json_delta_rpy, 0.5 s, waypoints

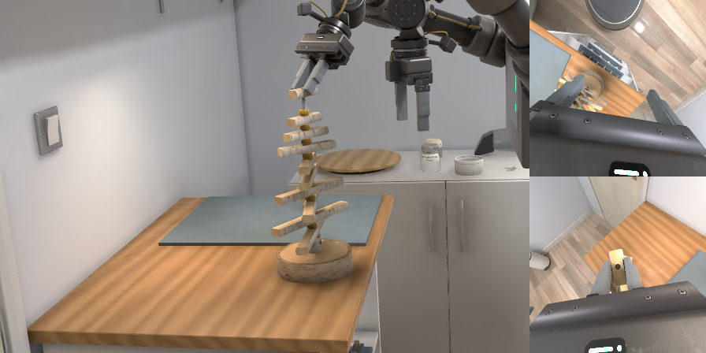R 555 208 387, 42 58 -70, 81 -58 0, 24. L 342 259 322, 0 0 -100, -34 94 0, 110. Base. Camera 303 1804 611, 21 -95 -24, -98 -19 -8

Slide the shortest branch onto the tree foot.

{"right": {"position": {"x": -0.6, "y": 0.5, "z": -24.8}, "grip": 0.00}, "left": {"position": {"x": 0.1, "y": 0.2, "z": -0.1}}}
